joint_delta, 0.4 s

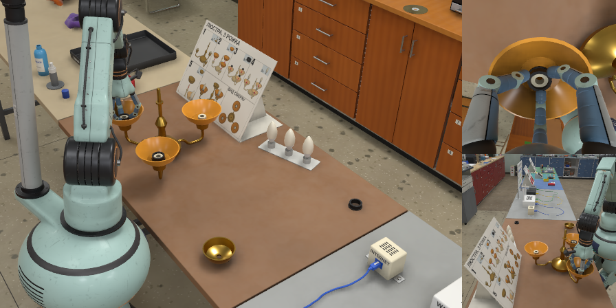R joints -46 30 101 -7 44 163, 336 367 105, -1 0 -100, -37 -93 0, 33, tips 0 -24 146, 25 8 146, -18 14 146. Torso joints 287. Base. Camera -628 -1047 1150, 59 56 -58, 69 -72 0

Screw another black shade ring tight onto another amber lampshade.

R500499500502502506506t500496500i504502500m497502500 B500500500
